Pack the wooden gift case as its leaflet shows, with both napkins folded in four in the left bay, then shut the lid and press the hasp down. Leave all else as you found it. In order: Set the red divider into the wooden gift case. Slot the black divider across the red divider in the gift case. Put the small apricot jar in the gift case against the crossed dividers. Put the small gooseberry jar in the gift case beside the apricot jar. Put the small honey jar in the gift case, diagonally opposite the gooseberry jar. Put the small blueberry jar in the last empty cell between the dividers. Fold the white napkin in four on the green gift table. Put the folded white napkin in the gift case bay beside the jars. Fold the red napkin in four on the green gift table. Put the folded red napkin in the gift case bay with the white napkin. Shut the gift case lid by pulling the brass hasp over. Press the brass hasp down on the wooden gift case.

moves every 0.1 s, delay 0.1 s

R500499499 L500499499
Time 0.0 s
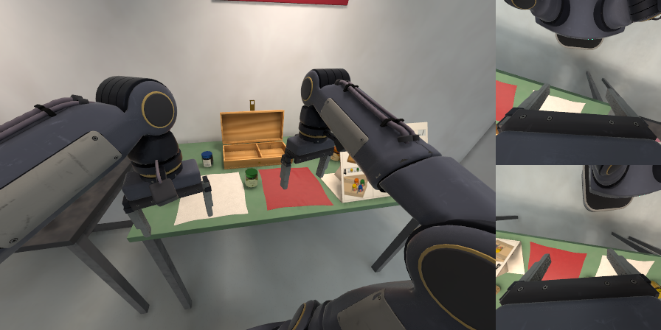C534 R538572338500600500409500459110e553537265 L466572304500600500409500459110e432537237 E476534

R500498499
R500495499e500496500 L500496499e500496500
R500491499e500491499 L500491499e500491500
R500487499e499487499 L500487499e500487500
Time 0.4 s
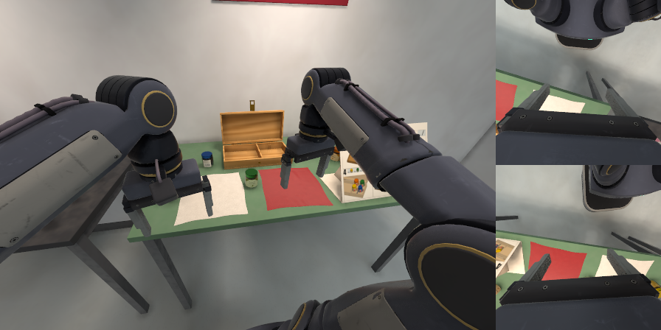C534 R538572338500600500409500459110e553537265 L466572304500600500409500459110e432537237 E476534

R500484499e500483499 L500484499e500483500
R499480499e500480500 L500480499e500480499
R500476499e501478501 L500476499e500478500
R500473499e502478502 L500473498e500478501
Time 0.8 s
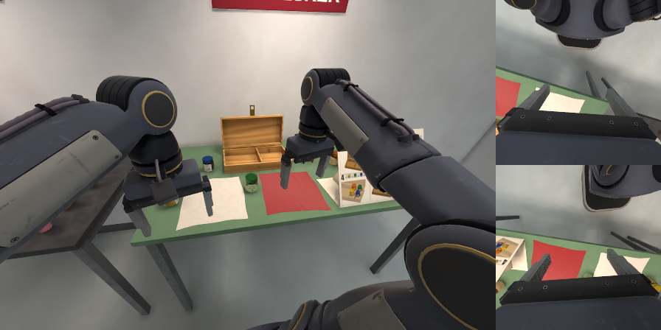C534 R538571338500600500409500459110e553537265 L466572304500600500409500459110e433537237 E476534

R500472499e502478502 L500472499e501478501
R500475499e500478500 L500475499e501478500
R500477499e499478499 L500478499e500478500
R500478499e500478499 L500478499e499478500
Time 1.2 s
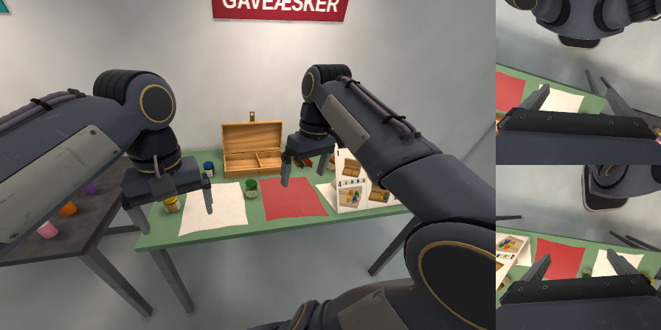C534 R538570338500600500409500459110e553537265 L466570304500600500409500459110e433537238 E476534

R500478499e500478500 L499478499e500478500
R500477499e500478500 L499477499e500478500
R500476498e500478500 L500477498e500478500
R500477498e500478500 L500478499e500478500
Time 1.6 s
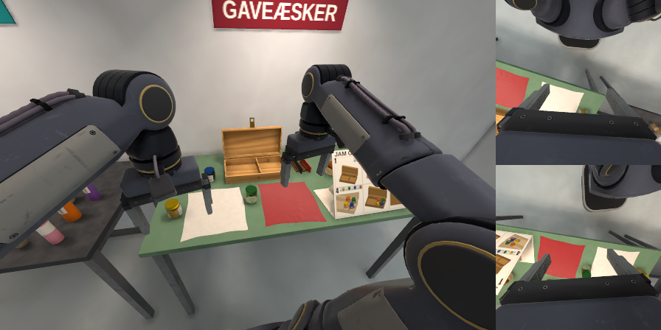C534 R538570338500600500409500459110e553537265 L466570304500600500409500459110e433537238 E476534

R500479499e500478499 L500479499e500478499
R500478499e500478500 L500478499e500478500
R500478499e500479500 L500478498e500479500
R500478499e500479500 L500478499e500479500
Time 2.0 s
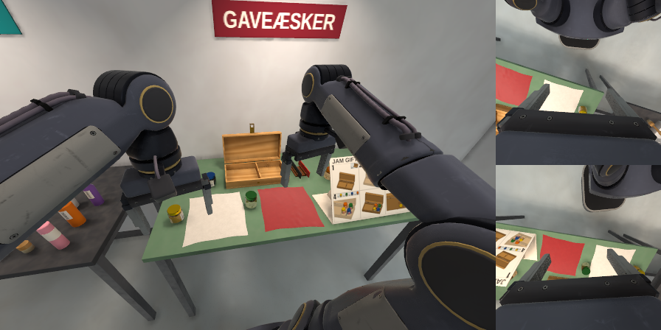C534 R538570338500600500409500459110e553537265 L466570304500600500409500459110e433537238 E476534

R499478499e500479500 L500478499e500479500
R499478499e500479500 L500478499e500479500
R500479499e500479499 L500479498e499479499
R500478498e500478499 L500478498e500478500
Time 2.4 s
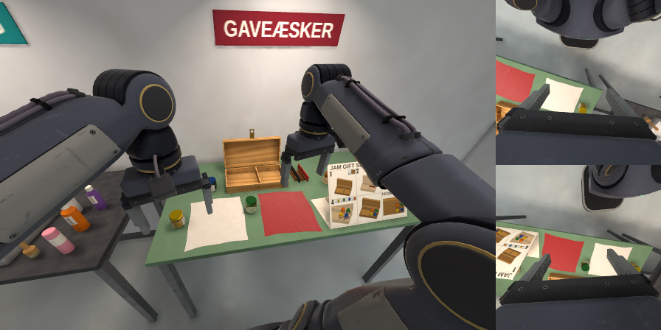C534 R538570338500600500409500459110e553537266 L466570304500600500409500459110e433537238 E476534

R500477498e500478500 L500478499e500478500
R500476499e500478500 L500477499e500478500
R500479499e500478500 L500478499e500478500
R500479499e500479500 L499478499e500479500
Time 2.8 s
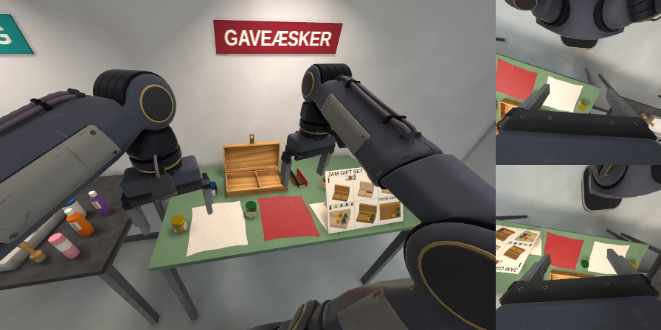C534 R538570338500600500409500459110e553537265 L466570304500600500409500459110e433537238 E476534

R500478499e500479500 L500478499e500479500
R500479499e500479499 L500480498e500479499
R500478498e500478500 L500478498e500478500
R500477498e500478500 L500477499e500478500
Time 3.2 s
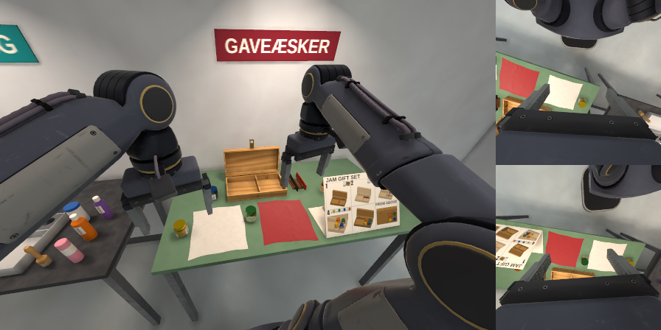C534 R538570338500600500409500459110e553537265 L466570304500600500409500459110e433537238 E476534

R500477499e500478500 L500478499e500478500
R500478499e500478500 L500479499e500478500
R500480499e499478499 L500480498e499478499
R500483498e498478497 L500482498e498478498
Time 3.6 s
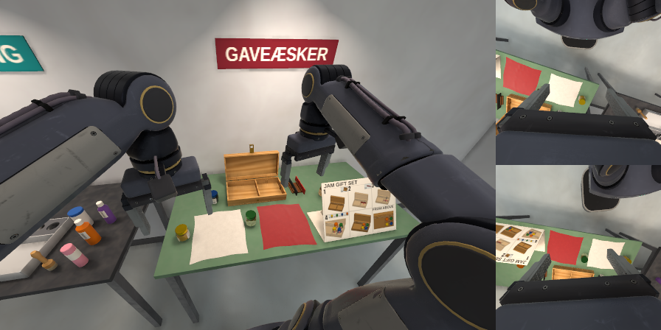C534 R538571338500600500409500459110e553537265 L466571304500600500409500459110e433537238 E476534

R499487498e498482497 L499487499e499482498
R499491498e499489499 L499491499e500489499
hold
hold
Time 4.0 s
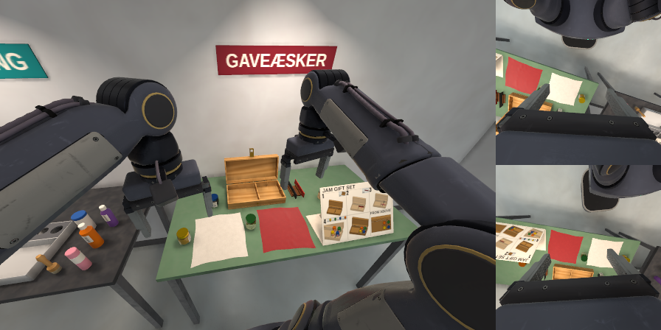C534 R538572338500600500409500459110e553537265 L466572304500600500409500459110e432537237 E476534

hold
R500498499
hold
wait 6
E512511
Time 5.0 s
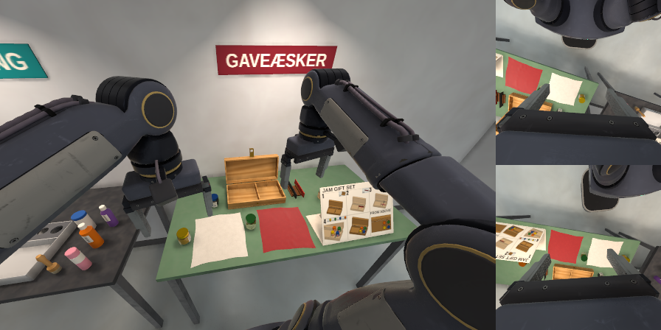C534 R538572338500600500409500459110e553537265 L466572304500600500409500459110e432537237 E476534

E538534
E568562
E586578
E582574
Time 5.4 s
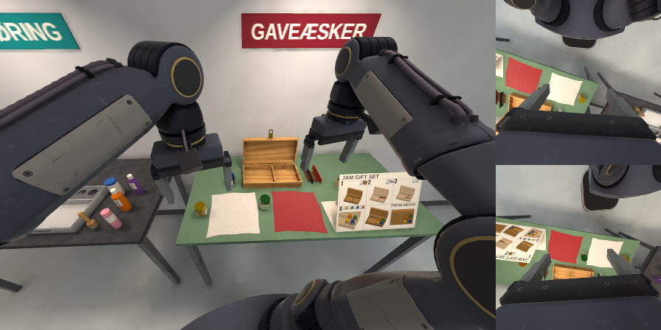C545 R561568330500600500402500480110e560532255 L483568311500600500402500479110e436533254 E489545

E556551
hold
hold
hold
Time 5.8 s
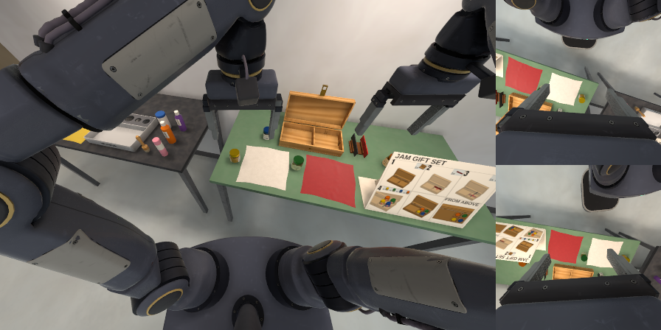C555 R579564319500600500400500499110e564529246 L499564316500600500400500499110e442529268 E500555

hold
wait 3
B505495502
B514487506
B526477511
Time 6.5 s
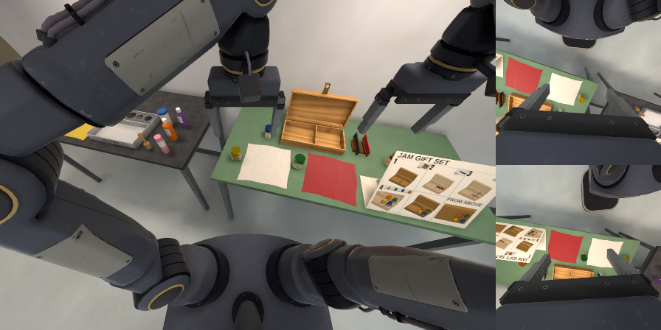C555 R579564319500600500400500499110e565529248 L500564316500600500400500499110e444529270 E500555

B535470516
B542463519
B546459520
B548457521
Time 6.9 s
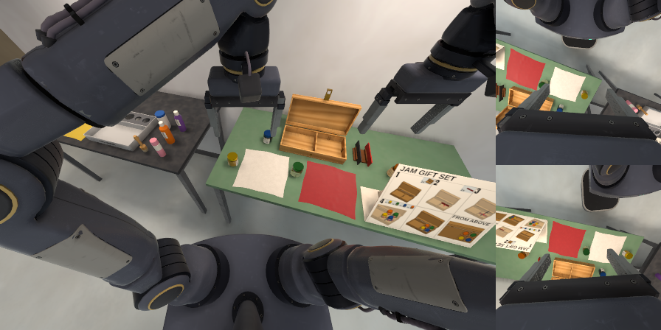C555 R579564319500600500400500499110e566529249 L500564316500600500400500499110e444529270 E500555

B549458522
B545461520
B540465518
B531472514
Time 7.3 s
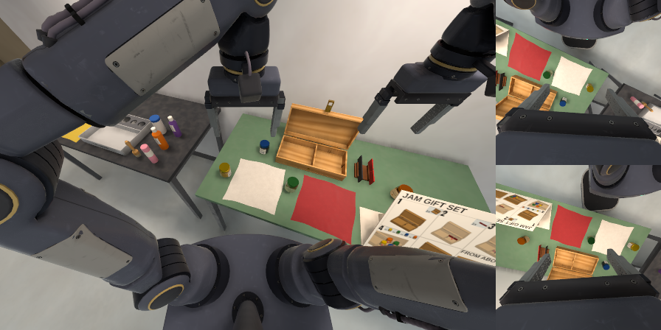C555 R579564319500600500400500499110e565529247 L499564316500600500400500499110e443529269 E500555

B522481510
B511490505
hold
hold
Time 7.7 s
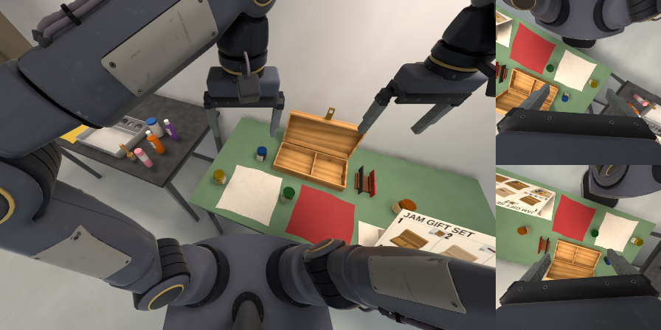C555 R579564318500600500400500499110e562529244 L499564315500600500400500499110e441529267 E500555

hold
hold
hold
hold
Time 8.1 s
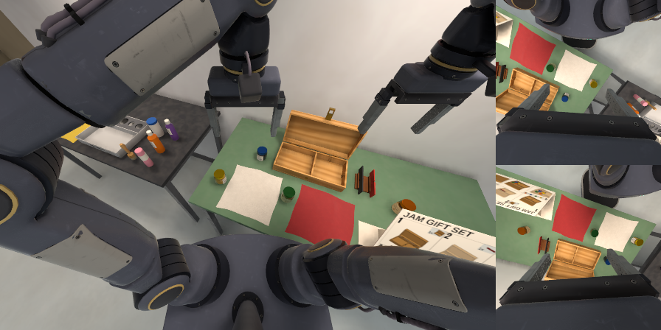C555 R579564319500600500400500499110e564529246 L500564316500600500400500499110e442529268 E500555

hold
hold
hold
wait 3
R508512502500501500484
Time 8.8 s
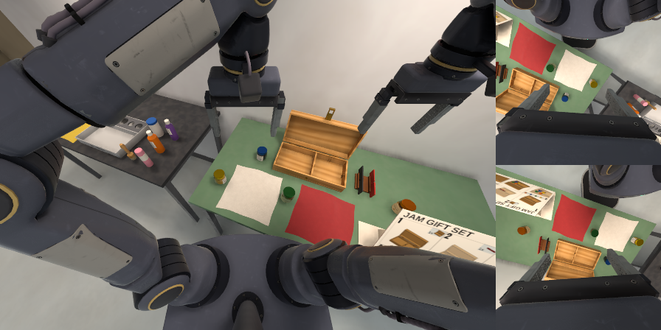C555 R579564319500600500400500499110e564529246 L500564316500600500400500499110e442529268 E500555

R518526506500503500461
R528539509500504500500
R532544510500505500460
R534548511500505500460
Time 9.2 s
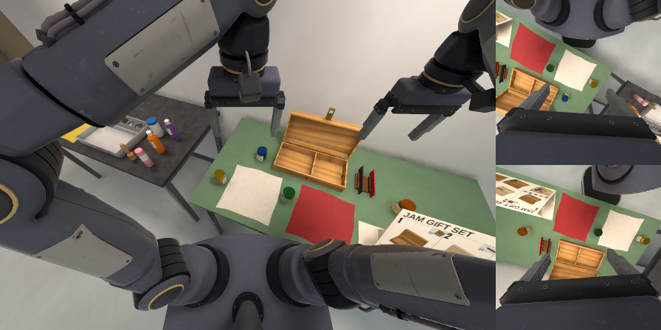C555 R588576322500600500400500503100e568529248 L500564316500600500400500499110e442529268 E500555

R533547511501505500460
R533548512501505499460
R533548511501505499460
R533546511500505500472
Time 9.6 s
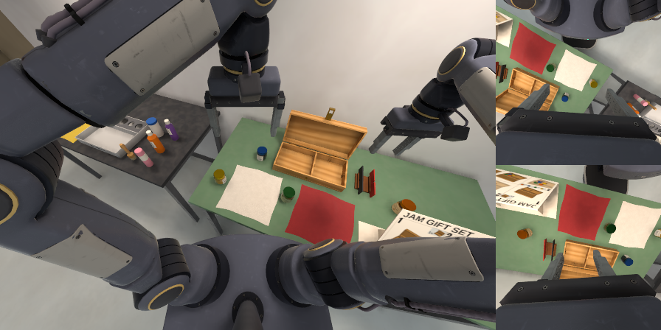C555 R602596327500600500401500511043e579532254 L500564316500600500400500499110e442529268 E500555

R533546511500505500500
R533547512501504499500
R533547512501504499500e539522516
R533546511501504499500
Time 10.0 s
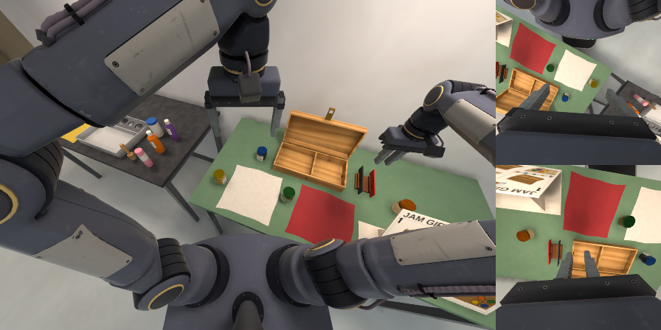C555 R615616332500600500401500517022e594539261 L500564316500600500400500499110e442529268 E500555

R534548511500505500500
R533546512501505499500
R533546512501504499500
R533546511501504499500
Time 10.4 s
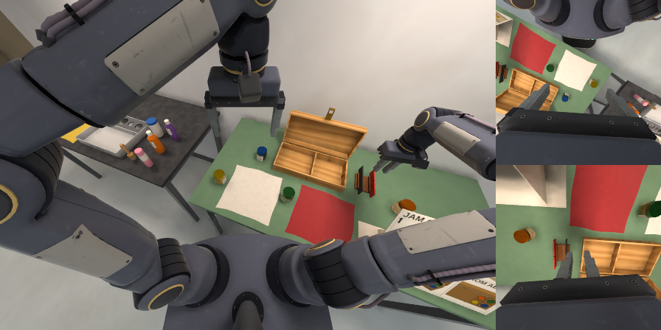C555 R630636338500600500403500524022e608551269 L500564316500600500400500499110e442529268 E500555

R533546512500505499500e528536519
R532546512500506499500
R533546512501505500500
R532545511501505500500
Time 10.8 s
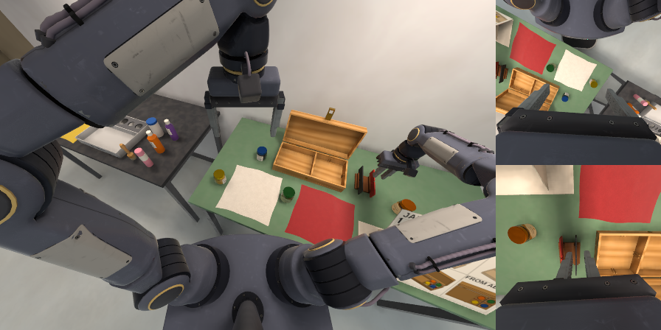C555 R643656343500600499405500530022e619567277 L499564316500600500400500499110e442529268 E500555

R531542511500505499500
R526535509500504499500
R520528507501503499500
R513517504
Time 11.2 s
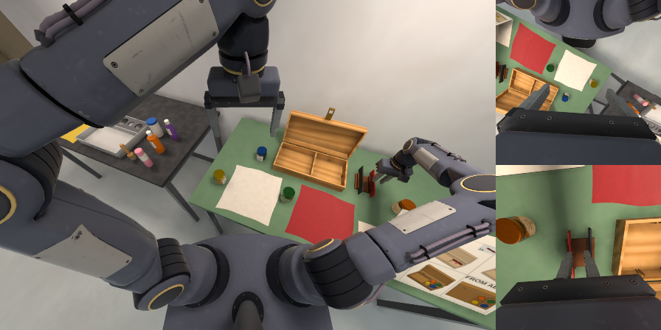C555 R655674347499600499407499536022e624582284 L499564316500600500400500499110e441529268 E500555

R507508503
R502502501
hold
hold
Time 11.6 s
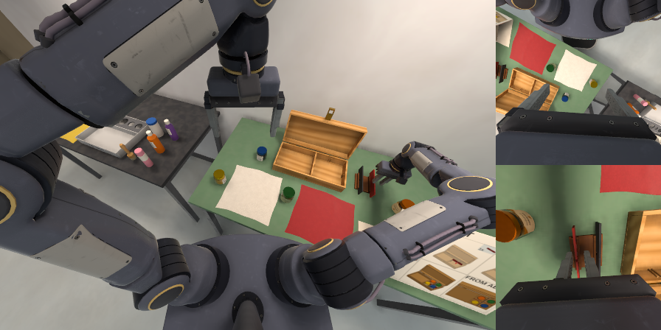C555 R658677348500600500407500537022e625585286 L499564316500600500400500499110e441529268 E500555

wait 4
R499497498
hold
hold
hold
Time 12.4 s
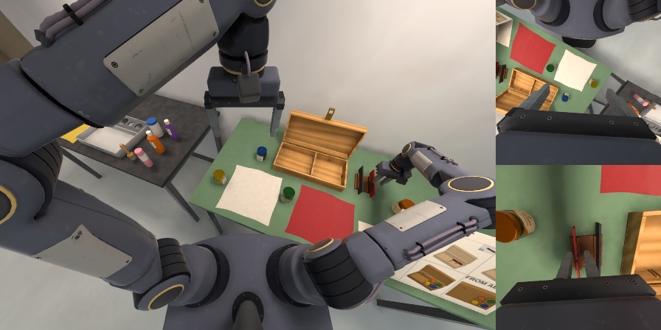C555 R658677348500600500407500537022e625584286 L499564316500600500400500499110e442529268 E500555

R502508500500501500500
R505518500e504517504
R504522499e504518504
R502518499e503514503
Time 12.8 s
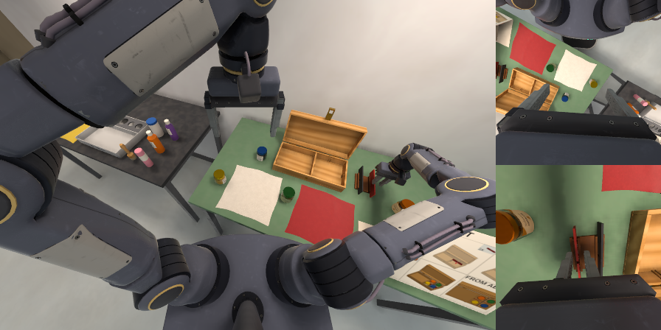C555 R660682348500600500407500538022e626589287 L499564316500600500400500499110e442529268 E500555

R500514499500500499500e502511503
R499511499e502510502
R499506499
R499502499
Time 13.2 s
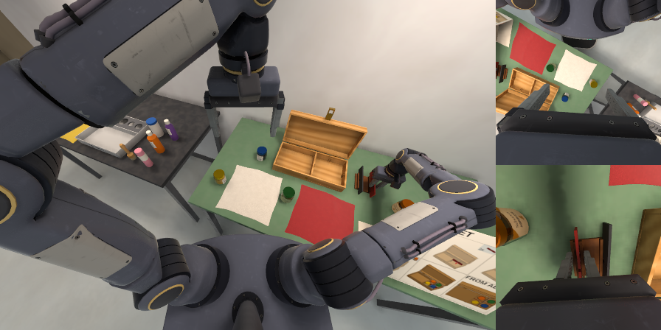C555 R660688348500600500407500538022e626593287 L499564316500600500400500499110e442529268 E500555

hold
R499499499500500500478
hold
hold
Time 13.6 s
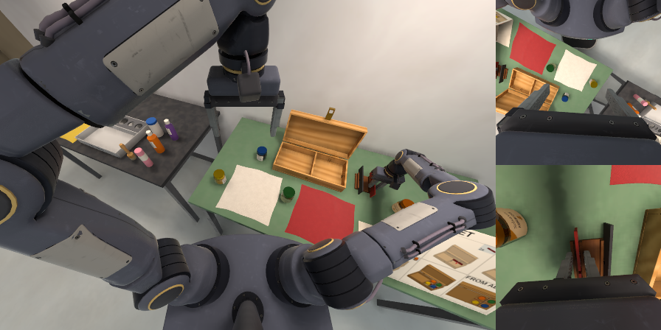C555 R660688348500600500407500538015e626593287 L499564316500600500400500499110e442529268 E500555

hold
hold
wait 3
R499489499
R499479499
